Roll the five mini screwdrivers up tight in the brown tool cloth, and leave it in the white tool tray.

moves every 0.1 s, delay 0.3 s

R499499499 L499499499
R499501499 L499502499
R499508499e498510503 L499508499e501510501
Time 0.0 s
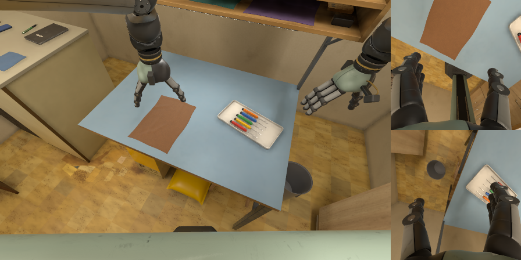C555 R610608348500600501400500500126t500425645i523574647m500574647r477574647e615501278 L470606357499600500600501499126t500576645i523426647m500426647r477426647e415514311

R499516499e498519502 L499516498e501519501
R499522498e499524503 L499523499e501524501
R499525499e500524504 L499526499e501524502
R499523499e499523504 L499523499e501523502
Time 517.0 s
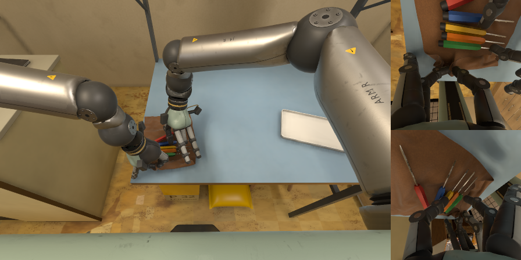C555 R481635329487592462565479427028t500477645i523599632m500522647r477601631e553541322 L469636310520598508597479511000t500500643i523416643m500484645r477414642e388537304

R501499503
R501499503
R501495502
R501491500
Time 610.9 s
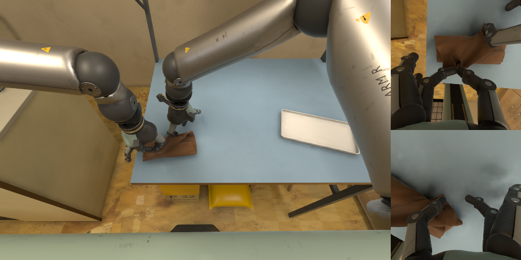C555 R485639350494599510555495583037t500471645i523600631m500526647r477602629e545522317 L464627321510599508599489511000t500510643i523422645m500495642r477422645e390531305

R504501502 L497494515499500498500
R505501504501502499500t500502500 L497496515
R507501506501504499500 L497498516499500499500
R508501507500505500500 L497500516
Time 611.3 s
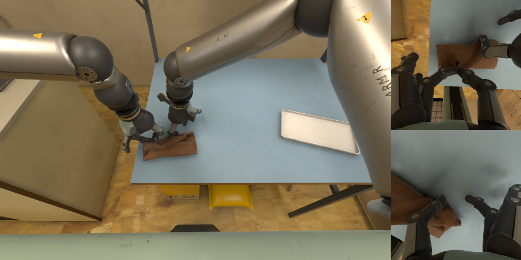C555 R486639351494599510555495583037t500471645i523600631m500526647r477602629e546522317 L463624328512599507599487511000t500510643i523422645m500495642r477422645e388529302

R508501508500505500500 L496500516498500499500
R508501507501505500500 L496500516
R507501507501505499500 L496500516499500500500
R507501507500505499500 L497501516499500500500
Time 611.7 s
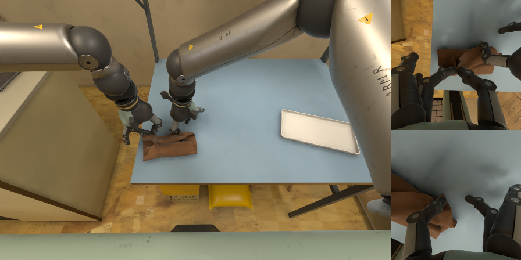C555 R488639353494599510560495580037t500472645i523600631m500526647r477602629e547523318 L461623335514599505598486511000t500510643i523422645m500495642r477422645e387530302

R507501507500506500500 L498503516499500500500
R508501507501507500500 L499505515499500500500
R508501507501509500500t500502501e503511504 L499506515499500500500
R507501507500510499500e505515505 L499506515499500501500
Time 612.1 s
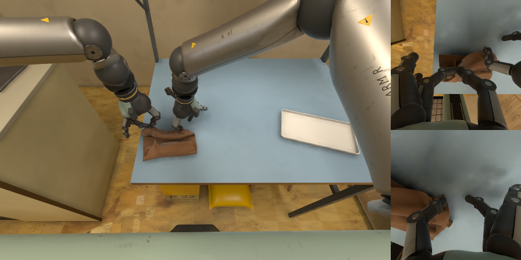C555 R490639357495599511566495575036t500472645i523600631m500526647r477602629e548523318 L459624343515599502598485512000t500510643i523422645m500495642r477422645e389531303

R507501507500510499500 L499507515499500501500
R507502507501510500500t500501500 L499507515
R507502507501510500500 L499507515499500500500
R507502506500510499500 L499507514499500501500
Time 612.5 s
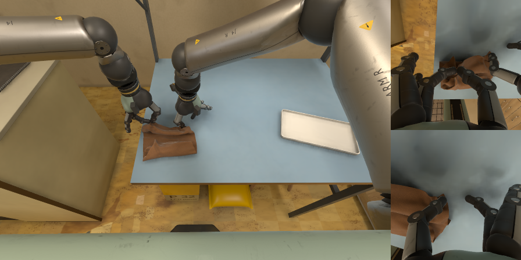C555 R492639360497599511575495566036t500473645i523600631m500526647r477602629e550526319 L459627349514599500598486512000t500510643i523422645m500495642r477422645e392532306

R506502506500510499500 L499508514499500501500
R506502506501510499500 L500509513498500501500
R506501505501511499500 L500510512
R505502505500511499500 L501511512499500501500
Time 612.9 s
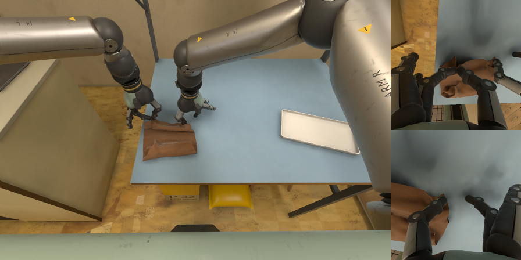C555 R495639363498599511584495555036t500473645i523600631m500526647r477602629e551528320 L458630356513599498598487512000t500510643i523422645m500495642r477422645e396534309

R505502505500510499500t500501499 L501510512499500500500
L500506507499500500500
R503501500501502500500
R502501499501501500500t500499500
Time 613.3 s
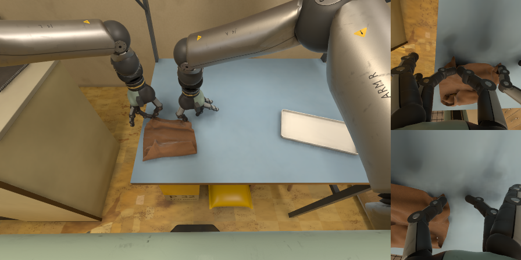C555 R496639365500599512590495543036t500473645i523600631m500526647r477602629e551530320 L457635361513599496599488512000t500510643i523422645m500495642r477422645e401537313

hold
hold
hold
R501496499500500499500 L502500501498500499500
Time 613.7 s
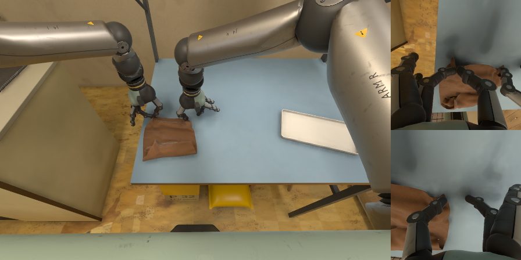C555 R497639366500599512592495538036t500473644i523600631m500526647r477602629e552530320 L457636363513599495599488512000t500510643i523422645m500495642r477422645e403538314

R501492498t500499501 L503500502496500497500
R499490497500501500500 L503501503496500496500
R497491496500502501500 L502501503497499496500
R493492495501503502500 L502500501498499497500
R489493493502504503500 L501499499499500499500
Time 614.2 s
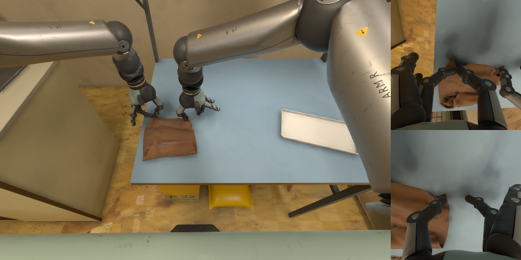C555 R497638365501599512592495538036t500472645i523600631m500526647r477602629e551529320 L458637363515599492598486513000t500510643i523422645m500495642r477422645e404538314

R488494493502505503500
R489495493502505503500
R489495492501505504500
R489495493501505504500
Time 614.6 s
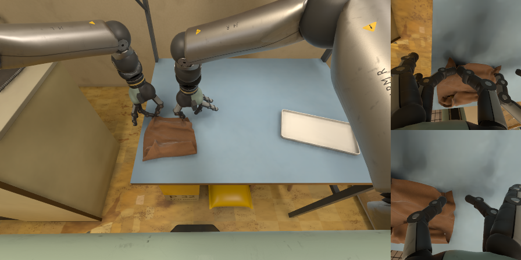C555 R494635364499599513594497534037t500472645i523600631m500526647r477602629e552527319 L458637364519598489597483514000t500510643i523422645m500495642r477422645e405540314

R494497496501503502500
R499499498 L501499499
hold
hold
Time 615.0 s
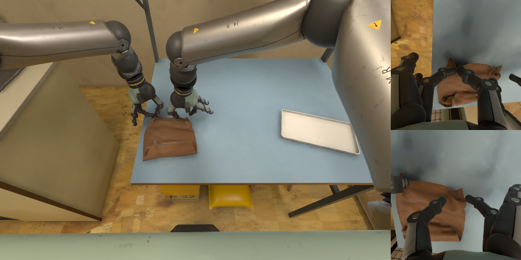C555 R488633361495599516596501526037t500472645i523600631m500526647r477602629e552527319 L458637364519598489598483514000t500510643i523422645m500495642r477422645e405540315

R498503499500504500500 L502499499
R495508500501509500500 L503500499499500499500
R495510500501510500500 L503500500
R497508500500508500500 L503500500499500499500
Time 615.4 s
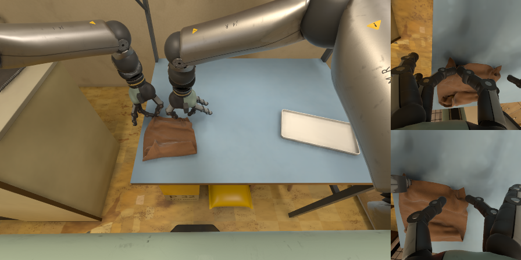C555 R488633361495599516597501526037t500472645i523600631m500526647r477602629e552527319 L458637364519598489598483514000t500510643i523422645m500495642r477422645e405540315

R498506499
R500505499 L503499499
R501504499
R501504499
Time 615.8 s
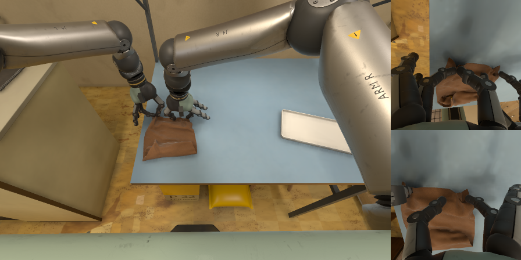C555 R486637361497599517599501512037t500472645i523600631m500526647r477602629e548531320 L459637365520597487597482514000t500510643i523422645m500495642r477422645e406540315

L501500499
hold
hold
hold
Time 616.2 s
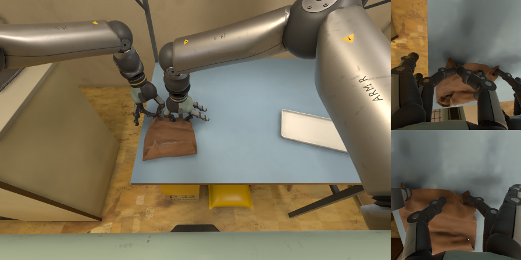C555 R485639361497599517599501512037t500472645i523600631m500526647r477602629e547533320 L460637365520597487597482514000t500510643i523422645m500495642r477422645e406540315

R501500499
R501502499
R501503499
R501503499
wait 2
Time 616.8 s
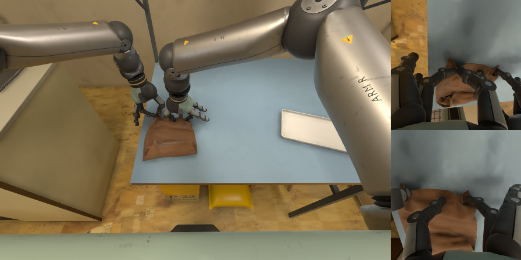C555 R485639362497599517599501512037t500472645i523600631m500526647r477602629e547533320 L460638365520597487597482514000t500510643i523422645m500495642r477422645e406540315

Rt500501500
hold
Rt500501499
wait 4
R500503499500500501500
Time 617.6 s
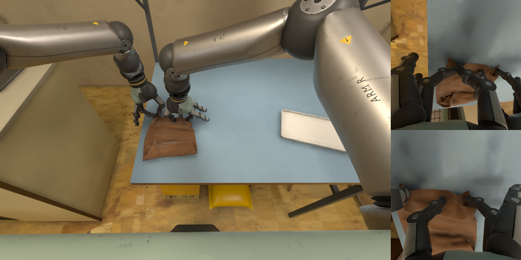C555 R485640362497598517599500512035t500473644i523600631m500526646r477602629e547533321 L460638365520597487597482514000t500510643i523422645m500495642r477422645e406541316

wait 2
Rt500499501i500502498
Rt500503501m500497501
Rt500506500m500493500
R501502499t500509500m500490500
Rt500506498m500490497r500499501
R501503499t500517494i500500499m500475490r500494505
Rt500526488i500497503m500465481
Rt500525489i500494504m500468483r500494505
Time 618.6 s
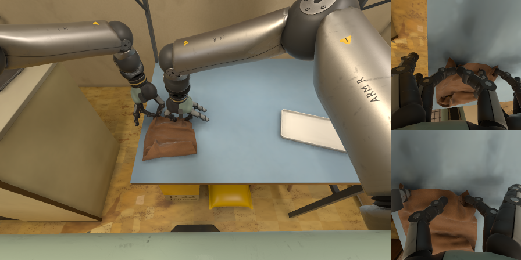C555 R485639362497598517599501512032t500475645i523599632m500525647r477602629e547533321 L460637365520597487597482514000t500510643i523422645m500495642r477422645e406541316

Rt500520491i500494504m500478488r500494505
R501501499t500518492i500494504m500480490r500494505
R501502499t500516494i500493504m500482492r500493505
Rt500514495i500493504m500485494r500493504
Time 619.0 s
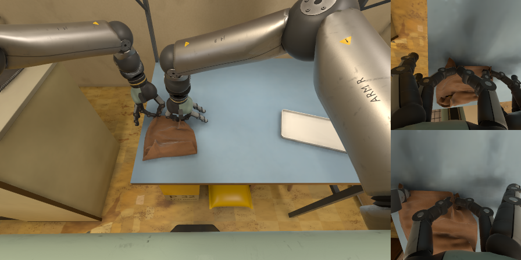C555 R485640362497598517599501512000t500487641i523595635m500505640r477597634e548534321 L460638365520597487597482514000t500510643i523422645m500495642r477422645e406540315

Rt500511496i500493504m500488496r500496502
Rt500510497i500493504m500490497r500495503
Rt500507498i500493504m500494499r500493504
Rt500504500m500499501
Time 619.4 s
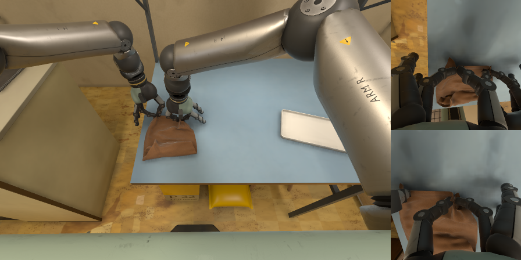C555 R485640362496598517599501512000t500487642i523587640m500505641r477589639e547534321 L460637365520597487597482514000t500510643i523422645m500495642r477422645e406540316

hold
Rt500502500m500500501
Rt500501500i500501499m500501501r500499500
R502504500i500505497m500502501r500501499
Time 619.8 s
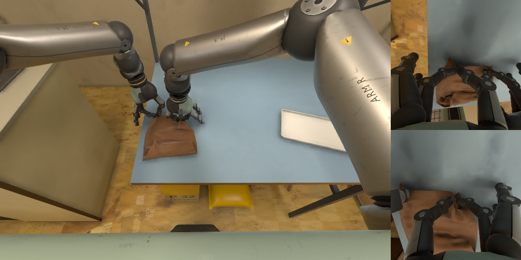C555 R485640362496598517599502512001t500488643i523580644m500506643r477584643e548534321 L460638365520597487597482514000t500510643i523422645m500495642r477422645e406541316

Rt500499501i500509495m500502501r500505497
Ri500511494m500502501r500507496
Ri500510494m500503501r500509495
Ri500509494r500508495
Rt500498502i500507495r500507495
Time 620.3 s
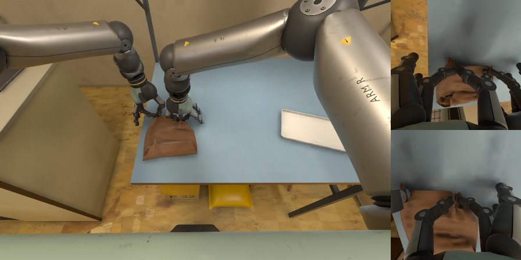C555 R485640362496598517599502512003t500488643i523583643m500509644r477584642e547534321 L460638365520597487597482514000t500510643i523422645m500495642r477422645e406541316

Ri500506496r500505496
Ri500505497m500503502r500504496
Rr500503497
Rt500497501i500502498r500503498
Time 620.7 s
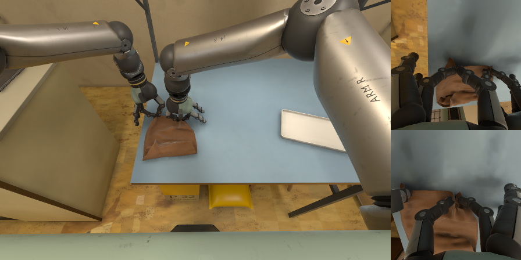C555 R485640362496598517599502512004t500488643i523594636m500510645r477594636e547534321 L460637365520597487597482514000t500510643i523422645m500495642r477422645e406541316

Rt500498501i500502498
Rr500502499
Ri500504496
Rr500501499
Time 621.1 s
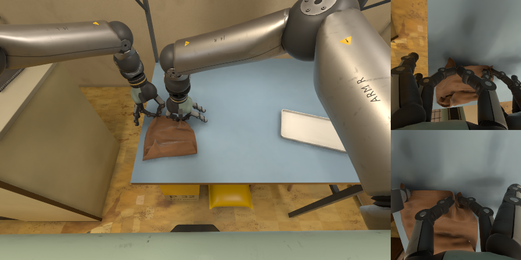C555 R485640362496598517599502512004t500488644i523598634m500510645r477598632e547534321 L460637365520597487597482514000t500510643i523422645m500495642r477422645e406541316

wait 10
Rm500502501
R502503500t500505499i500504497m500491497r500501499
Rt500514494i500501499m500479489r500499501
R502502499t500522488i500498501m500468479r500496503
Rt500523487i500495504m500468478r500494504
